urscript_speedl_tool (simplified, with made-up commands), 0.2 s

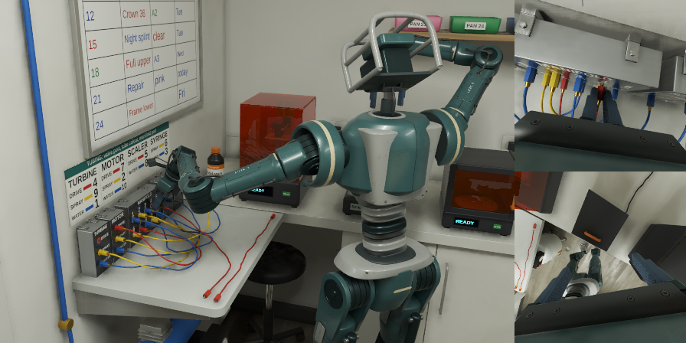R 462 345 1758, 0 100 0, 91 0 42, 110. L -327 672 1587, -48 86 14, 29 1 96, 12. Base. Camera 773, 1 33 95, 100 -2 0

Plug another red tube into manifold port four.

right: speedl(in_tool([0.000, 0.000, 0.000, 0.00, 0.00, 0.00]), a=5)
right: rq_move(0)
left: speedl(in_tool([0.033, 0.003, 0.019, 0.00, 0.00, 0.00]), a=5)
left: rq_move(255)
set_base([0.000, 0.000, 0.00])
